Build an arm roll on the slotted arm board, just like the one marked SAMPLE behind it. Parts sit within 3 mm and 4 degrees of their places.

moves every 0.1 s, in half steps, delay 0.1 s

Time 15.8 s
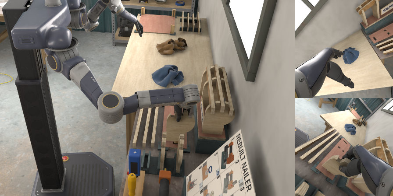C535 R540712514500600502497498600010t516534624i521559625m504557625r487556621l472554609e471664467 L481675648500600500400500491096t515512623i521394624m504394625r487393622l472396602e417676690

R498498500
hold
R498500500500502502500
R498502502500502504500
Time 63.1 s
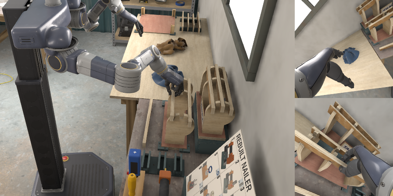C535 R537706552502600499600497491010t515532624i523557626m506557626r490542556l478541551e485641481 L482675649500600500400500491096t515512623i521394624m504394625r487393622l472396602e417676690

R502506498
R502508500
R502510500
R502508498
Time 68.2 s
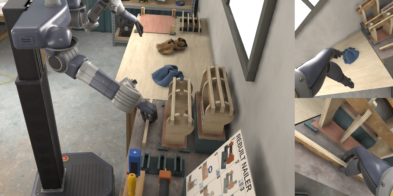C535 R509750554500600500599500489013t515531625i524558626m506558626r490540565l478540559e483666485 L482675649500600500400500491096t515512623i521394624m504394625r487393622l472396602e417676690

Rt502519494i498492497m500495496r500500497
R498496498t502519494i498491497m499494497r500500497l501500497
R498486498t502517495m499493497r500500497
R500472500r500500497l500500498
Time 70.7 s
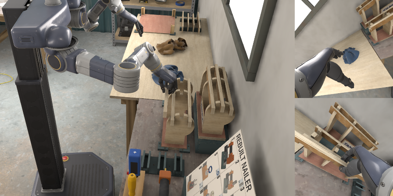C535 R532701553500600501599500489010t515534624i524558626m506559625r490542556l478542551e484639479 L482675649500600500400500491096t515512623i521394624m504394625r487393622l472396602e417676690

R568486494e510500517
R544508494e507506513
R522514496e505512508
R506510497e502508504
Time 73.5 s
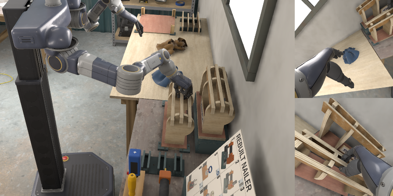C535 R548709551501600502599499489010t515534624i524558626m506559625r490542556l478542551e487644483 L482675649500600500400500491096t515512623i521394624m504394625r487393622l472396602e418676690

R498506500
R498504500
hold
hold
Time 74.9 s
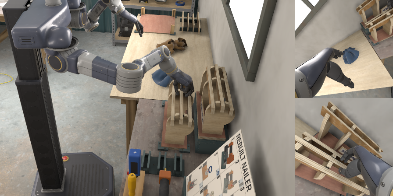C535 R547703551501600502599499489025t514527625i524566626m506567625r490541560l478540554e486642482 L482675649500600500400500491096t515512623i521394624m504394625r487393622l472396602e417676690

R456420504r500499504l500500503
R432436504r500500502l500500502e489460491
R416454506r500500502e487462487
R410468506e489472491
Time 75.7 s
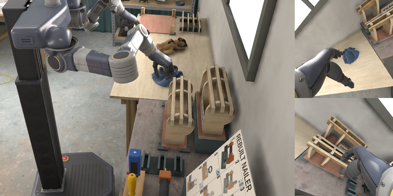C535 R522682554501600502599499489026t514527625i524567626m506567626r490540566l479540559e482628478 L482675649500600500400500491096t515512623i521394624m504394625r487393622l472396602e417676690

R490498499
hold
hold
hold
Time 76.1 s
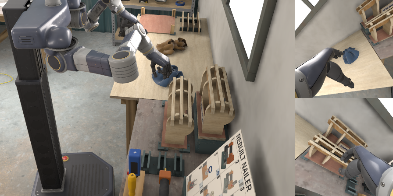C535 R520682554501600502599499489026t514527625i524567626m506567626r490540566l479539560e482628478 L482675649500600500400500491096t515512623i521394624m504394625r487393622l472396602e418676690

hold
hold
hold
hold
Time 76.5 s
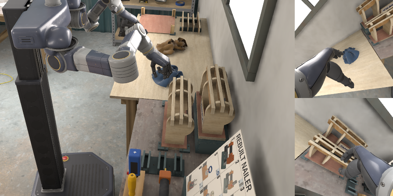C535 R520682554501600502599499489026t514527625i524567626m506567626r490540566l479539560e482628478 L482675649500600500400500491096t515512623i521394624m504394625r487393622l472396602e417676690

hold
hold
hold
hold
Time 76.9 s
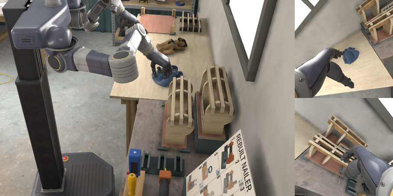C535 R520682554501600502599499489026t514527625i524567626m506567626r490540566l479539560e482628478 L482675649500600500400500491096t515512623i521394624m504394625r487393622l472396602e417676690

done
